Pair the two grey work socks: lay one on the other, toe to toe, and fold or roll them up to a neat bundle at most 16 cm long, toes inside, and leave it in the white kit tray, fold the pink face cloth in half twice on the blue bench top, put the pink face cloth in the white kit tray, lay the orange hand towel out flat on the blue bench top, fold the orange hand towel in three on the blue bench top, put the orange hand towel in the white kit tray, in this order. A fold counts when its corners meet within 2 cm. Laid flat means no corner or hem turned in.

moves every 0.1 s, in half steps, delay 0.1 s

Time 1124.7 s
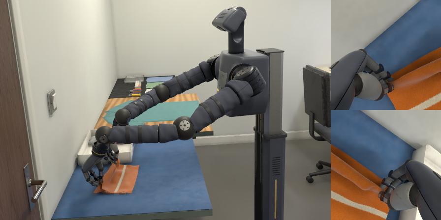C515 R431677680523597497404524512000t516542623i522556626m504554625r487549622l473551609e488613746 L420676630525597509596477487000t515462625i521449626m504451626r487453622l472451609e511620623

R496522502501500498500 L492522502
R497512501 L496514502
L500504500
hold
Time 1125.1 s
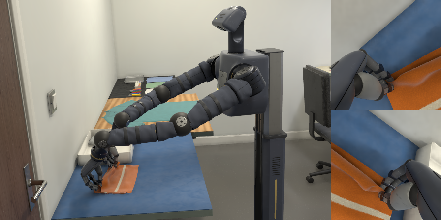C515 R431680680524597497404525512000t516542623i522556626m504553625r487549622l473551609e488613745 L419679630525596510596476487000t515462625i521449626m504451626r487453622l472451609e509617626

R500500500
Ll501499500
Rt500506497i499495498m500502499r500505500l499505501 Lt501488496i499505498m500498499r500494500l499494501
Rt499491500i499506499m500511500r500511500l500510501 Lt500504499i500490501m499486501r500487500l499484502
Rt499482502i499514500m500516501r500520500l500517501 Lt500514499i500486499m500481500r500479500l500478501
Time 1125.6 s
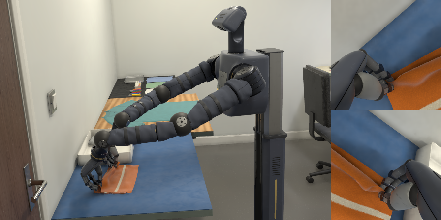C515 R430680680524597497404524512000t516542623i521556626m504554624r487552622l472553609e488613745 L419679630525596509596476487000t515462625i521448626m504450625r487450622l472448609e509617626

Rt499480502i500516500m500515501l500514500 Lt500518500i500482500r500484500
Ri500511500r500511500l501509499 Lt500514500i500485499m500488499r501491499l501491499
Rt500494500i500504500r500505500l500507499 Lt500506500i500492500m500494500r500494500l501495499
Rt500499500 Lr500496500
